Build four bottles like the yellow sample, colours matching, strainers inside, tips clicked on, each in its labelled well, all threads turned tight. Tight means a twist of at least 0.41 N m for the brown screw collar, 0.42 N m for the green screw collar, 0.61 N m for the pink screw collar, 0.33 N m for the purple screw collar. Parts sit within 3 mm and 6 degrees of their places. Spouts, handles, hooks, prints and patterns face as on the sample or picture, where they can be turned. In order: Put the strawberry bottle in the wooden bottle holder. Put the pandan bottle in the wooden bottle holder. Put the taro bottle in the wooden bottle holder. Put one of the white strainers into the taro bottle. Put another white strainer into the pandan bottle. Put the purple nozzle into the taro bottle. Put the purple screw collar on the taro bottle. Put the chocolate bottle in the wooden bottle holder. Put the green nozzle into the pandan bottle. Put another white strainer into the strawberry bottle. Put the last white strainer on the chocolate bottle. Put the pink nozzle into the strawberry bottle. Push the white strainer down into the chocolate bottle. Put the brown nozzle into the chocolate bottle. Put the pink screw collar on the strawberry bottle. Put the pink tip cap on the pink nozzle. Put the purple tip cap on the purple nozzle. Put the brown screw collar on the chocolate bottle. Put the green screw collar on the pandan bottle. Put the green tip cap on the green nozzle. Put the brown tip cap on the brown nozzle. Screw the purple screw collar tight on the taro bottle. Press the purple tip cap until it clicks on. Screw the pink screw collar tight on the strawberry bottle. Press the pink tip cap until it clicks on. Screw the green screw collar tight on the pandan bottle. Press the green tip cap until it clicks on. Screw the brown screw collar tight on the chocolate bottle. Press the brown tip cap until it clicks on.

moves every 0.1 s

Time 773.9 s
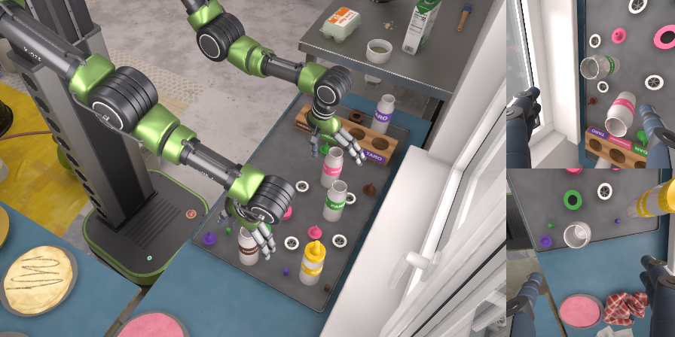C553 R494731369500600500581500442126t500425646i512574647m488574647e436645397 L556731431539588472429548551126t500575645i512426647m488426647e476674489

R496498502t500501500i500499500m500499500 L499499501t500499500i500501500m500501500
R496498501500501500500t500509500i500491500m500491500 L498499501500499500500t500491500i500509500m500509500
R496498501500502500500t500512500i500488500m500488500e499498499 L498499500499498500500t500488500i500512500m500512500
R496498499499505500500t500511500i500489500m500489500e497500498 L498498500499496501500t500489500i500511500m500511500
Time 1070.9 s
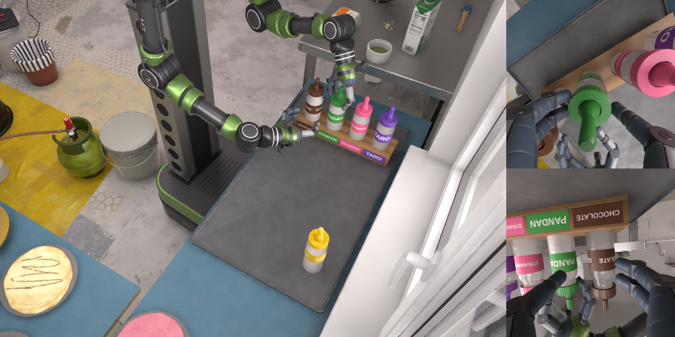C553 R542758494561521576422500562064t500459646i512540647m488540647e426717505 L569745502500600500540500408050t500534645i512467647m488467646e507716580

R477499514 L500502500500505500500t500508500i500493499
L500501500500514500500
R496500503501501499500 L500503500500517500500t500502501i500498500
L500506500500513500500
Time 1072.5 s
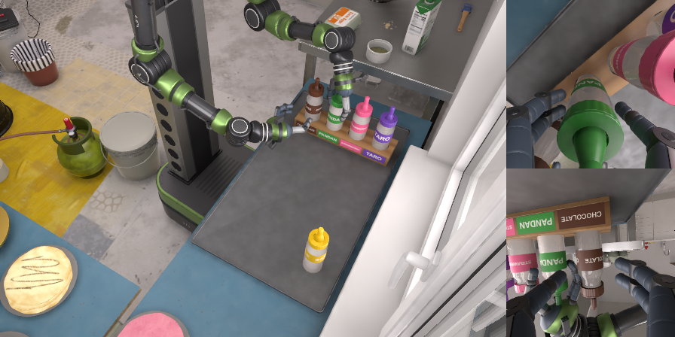C553 R536758497565521574425501566064t500459646i512540647m488540647e419715509 L569755501501600498525498403064t500541646i512460647m488460646e506716581

L498505503
L499492503
L499475502
L499457501
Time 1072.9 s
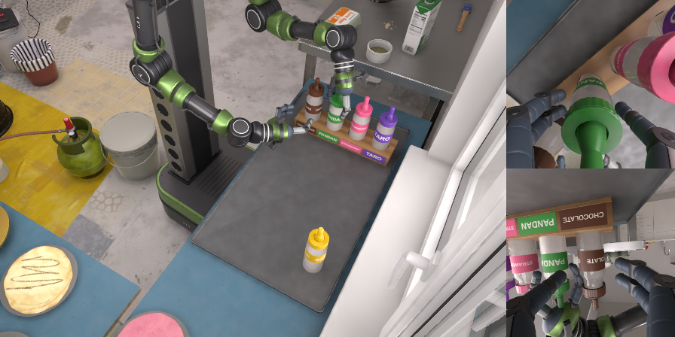C553 R537759497565521574425500566064t500459646i512540647m488540647e419716510 L569752502500600500525500403064t500541646i512460647m488460646e507716581

L498441502
L496436503
L489439507500499500500
L479447513500498500500
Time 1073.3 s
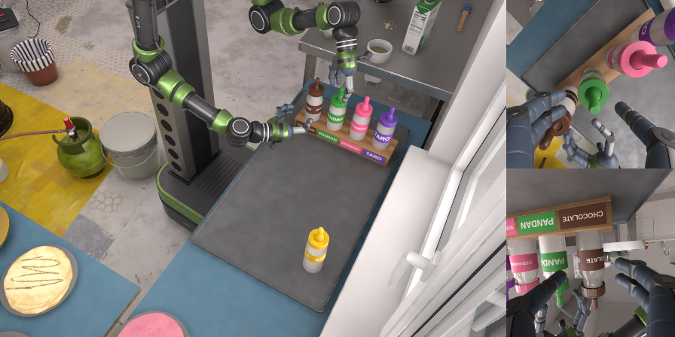C553 R536758497565521574425500566064t500459646i512540647m488540647e419715510 L567732503500600500525500403064t500541646i512460647m488460646e510715577

L467461520500496500500
L456477526500494500500
L456491526500494500500t500498500i500502500m500502500
L463500522501495501500t500493499i500505499m500505500
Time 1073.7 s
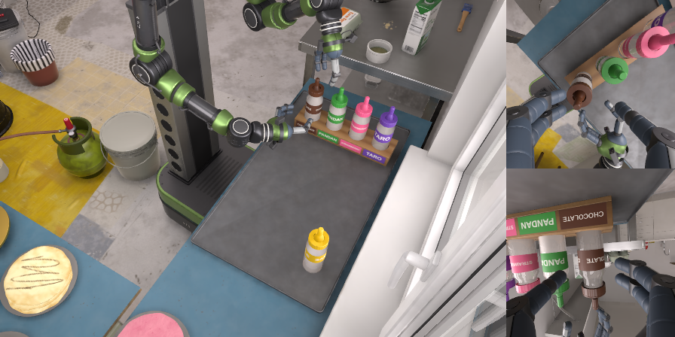C553 R536758497565521574425500566064t500459646i512540647m488540647e419715510 L555724510501600499531499405063t500540646i512460647m488461646e504716582

L476503514t500497500i500502500m500502500
L488503507t500500499
L496502503500499500500t500503500m500499500
Lt500502500m500499500
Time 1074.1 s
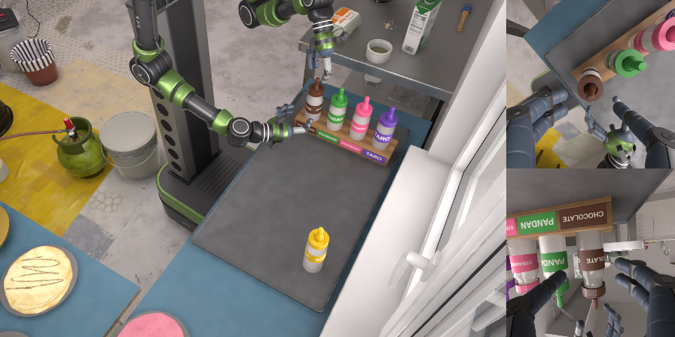C553 R537758497565521574425500566064t500459646i512540647m488540647e419715509 L550725513500600500533500406060t500539645i512462647m488463646e501717586

L499500501
hold
hold
hold
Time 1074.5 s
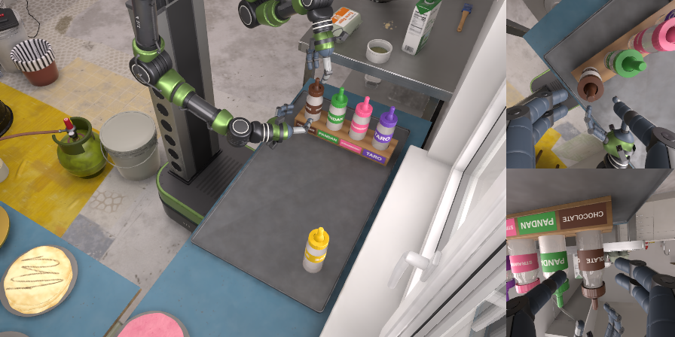C553 R536758497565521574425500566064t500459646i512540647m488540647e419715510 L550725513500600500533500406060t500539645i512462647m488462646e500717587

R505502506 L499505501500499500500t500499500i500501500
R510503513 L500512501500498500500
R519505523 L499524501500496500500
R524507530 L499534501500494500500
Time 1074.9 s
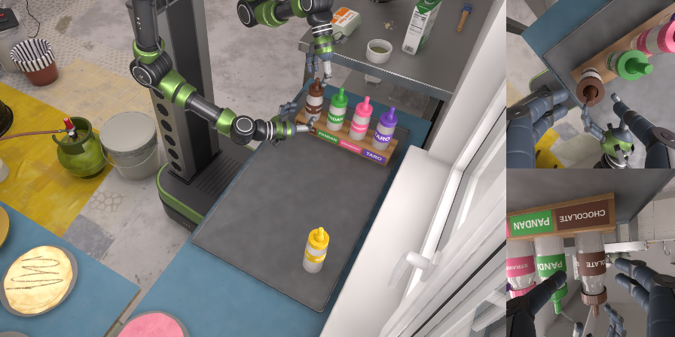C553 R540760501564521574425500566064t500459646i512540647m488540647e419716508 L550730513500600500536500407059t500539645i512462647m488462646e499717588

R527508533 L499538501500494500500
R525508531 L499536501500495500500
R519506524 L500527500
R514504517t500504500i500496500m500496500 L499518501t500496500i500504500m500504500
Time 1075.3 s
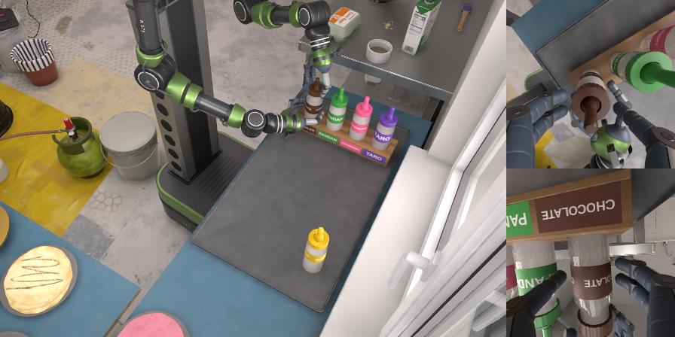C553 R548762510564520574425500566064t500459646i512540647m488540647e423716504 L550741513500600500540500409059t500539645i512462647m488462646e496717593

R507502510t500512500i500488500m500488500 L499509501500501500500t500495500i500505500m500505500
Rt500508500i500492500m500492500 L499504501500502500500t500495500i500505500
Rt500506499i500495499m500495499 L499501500500501500500t500495500i500505500m500505500
Rt500513497i500490498m500491498 L499500500500499500500t500495500i500505500m500505500
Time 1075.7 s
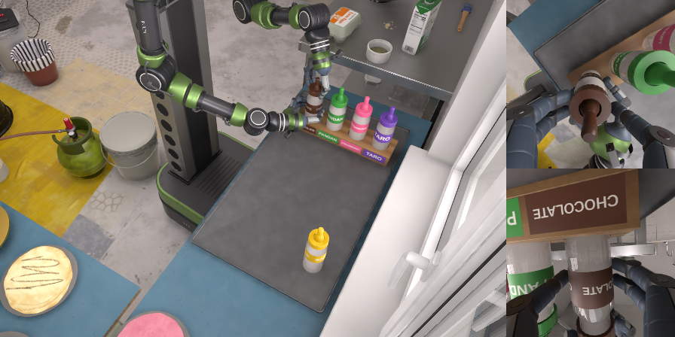C553 R550762512565521574425500566052t500465646i512534647m488534647e424716503 L550743513500600500539500408050t500534645i512467647m488467646e495717594

Rt500522493i500483495m500485496 L499500500500500500500t500497500i500502500m500502500
Rt500522493i500482496m500484496 L499500501500505500500t500490498i500508498m500507499
Rt500523493i500480495m500482496 L499500501500524500500t500482494i500514496m500513497
L499500501500544500500t500480494i500516496m500515497
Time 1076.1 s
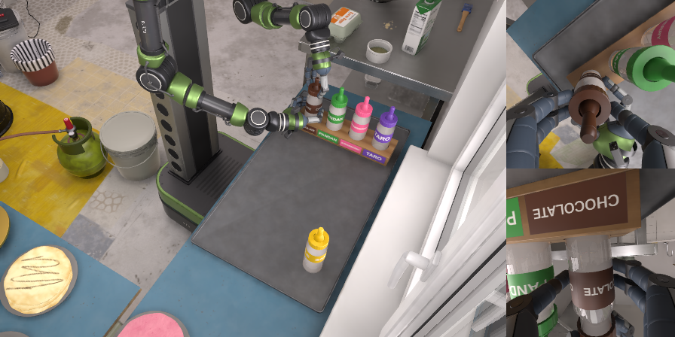C553 R550762512565521574425500566049t500468644i512533646m488533646e424717503 L550743513500600500534501406045t500531645i512469647m488469646e495717593

Rt500522494 L500499501500561500500t500480494i500517496m500515496
Rm500481496 L500499500499569500500t500482495i500516496
L500499500499571500500t500483496m500514497
L500499500499569501500t500487497i500511498m500510498
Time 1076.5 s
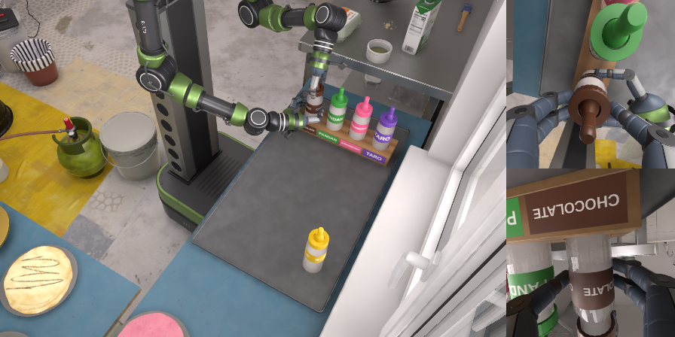C553 R550762512565521573425500566048t500468644i512533646m488533646e424716503 L550743513500600501457501410044t500531645i512469646m488470646e500717588

L500499500499551501500t500496499i500504499m500503499
L500499500499527501500t500501500i500499500m500499500
L500499500500491500500t500502500i500498500m500498500
L499499501500460500500t500503500i500497500m500497500
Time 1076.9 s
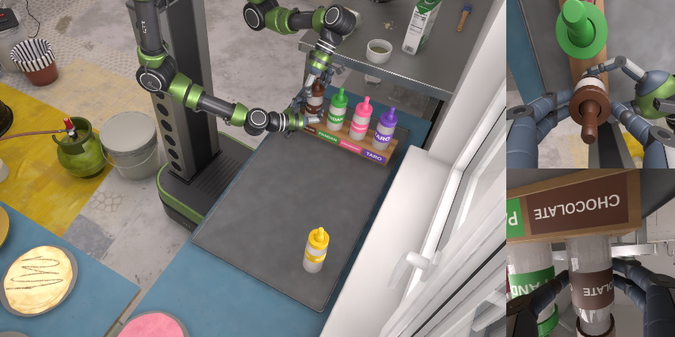C553 R550762512565521574425500566048t500468645i512533646m488532646e424716503 L551743513500600500436500423048t500533645i512468647m488468646e505716583

L499499501501440500500i500497500m500497500
L498499501500431500500t500502500i500497500
L499499500500428499500
L499499500499431499500m500499500
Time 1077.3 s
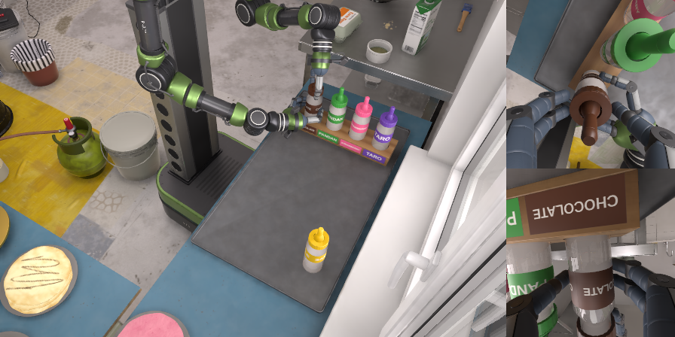C553 R549762512565521574425500566048t500468645i512533646m488532646e424716503 L550743513499600502495502400053t500535645i512465646m488466646e498717590

L499499499498450499500t500501500m500499500
L499499499498472499500
hold
hold
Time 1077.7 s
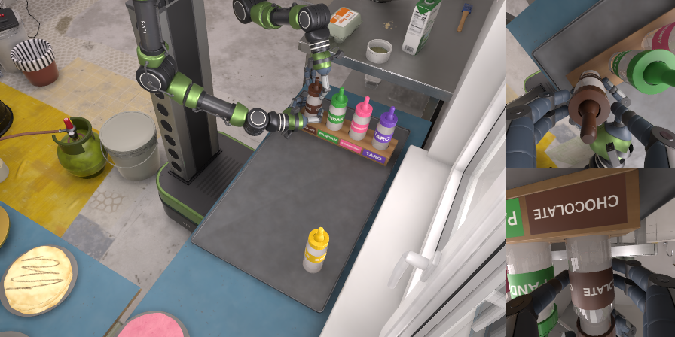C553 R550762512565521574425500566048t500468645i512533646m488532646e424717503 L551743513500600500538500408054t500536645i512465646m488465646e495717594

Lt500501501
hold
L499500501500499500500t500496500i500505500m500505500
L499500501500498500500t500495500
L499500501500510500500t500495500
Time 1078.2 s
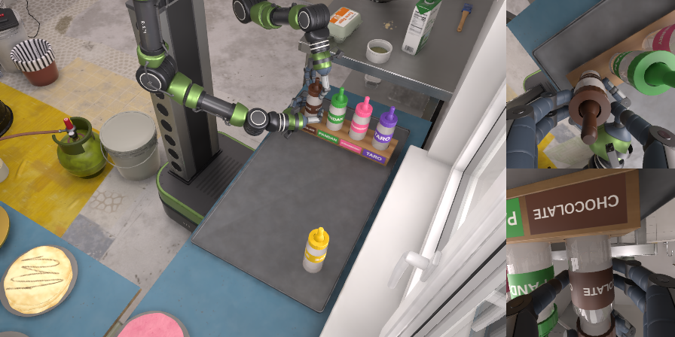C553 R550762512565521574425500566048t500468645i512533646m488532646e424716503 L550743513500600500540500408048t500533645i512468647m488468646e495717594

L499500501500532500500t500499500i500501500m500500501
L499499501500553500500t500492498i500506499m500506499
L500499501500566500500t500483495i500513497m500512497
L500499500499572500500t500477493i500517496m500517496
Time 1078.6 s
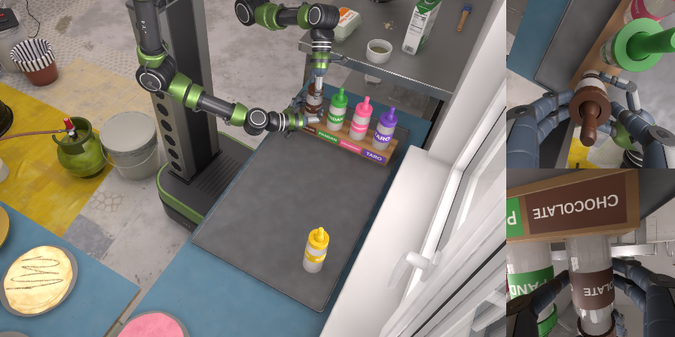C553 R550762512565521574425501566048t500468645i512533646m488533646e424716503 L550743513500600501486501401044t500531644i512470646m488470646e497717591

L500499500499574500500t500480494i500515496m500515496
L500498499499562501500t500490498i500507499m500508499
L499498499499541501500t500501500i500499500m500499500
L499499500500509501500t500502500i500498500m500498500
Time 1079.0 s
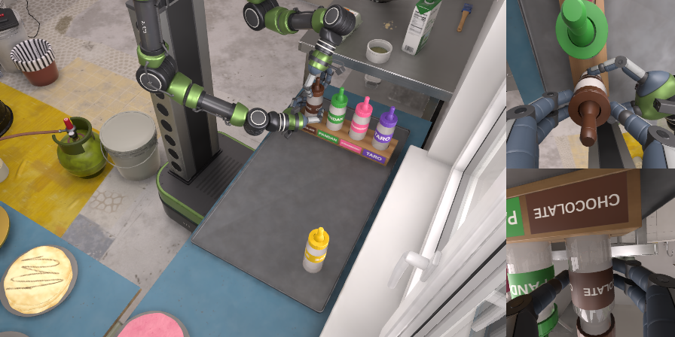C553 R550762512565521573425500566048t500468645i512533646m488533646e424716503 L550743513500600500430500428046t500532645i512469646m488469646e505716583

L499499501500474500500t500504500i500497500m500497500
L499499501500448500500t500504500i500497500m500497500
L499499501500434500500
L499499501500429499500i500498500m500498500
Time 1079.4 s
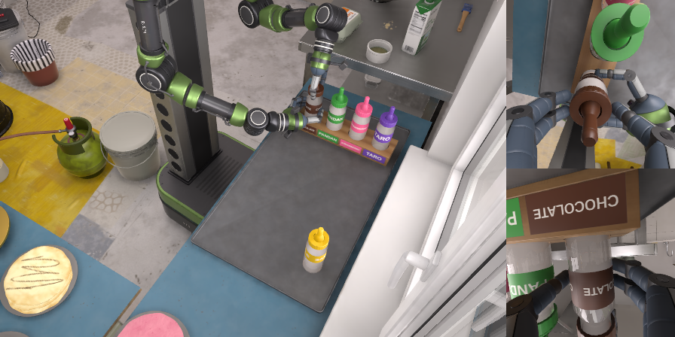C553 R550762512565521574425500566048t500468645i512533646m488533646e424716503 L550743513499600501466501406052t500535645i512466646m488466646e500717587

L499499500500428499500i500498500
L499499499499439499500t500496501i500505500m500505500
L499499499498459499500i500505500m500505500
L499499500499491499500t500496501
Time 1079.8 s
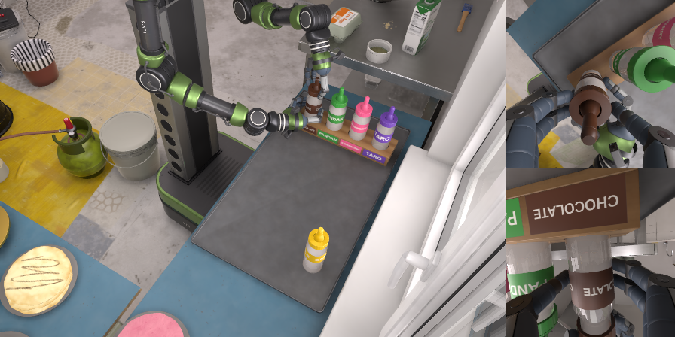C553 R550762512565521574425500566048t500468645i512533646m488532646e424716503 L550743513499600500537501407048t500533645i512469646m488469646e495717593

L500499500499526499500t500499500i500500501m500501500
L499500501500552500500t500492498i500506499m500506499
L500500500499566500500t500483495i500512497m500512497
L500499500499571500500t500479493i500516495m500516496
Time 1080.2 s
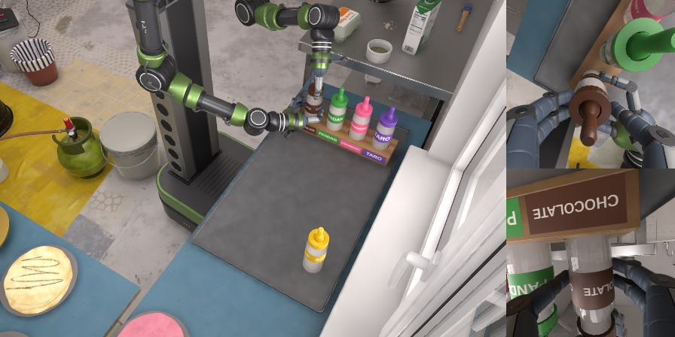C553 R550762512565521574425500566048t500468645i512533646m488533646e424716503 L550743513500600501496501400045t500532645i512470646m488470646e497717591

L500499500499573501500t500481495i500514497m500514497
L499499500499562501500t500491498i500507499m500507499
L499499500499542501500t500501500i500500501m500500501
L499499500499509500500t500502500i500498500m500498500
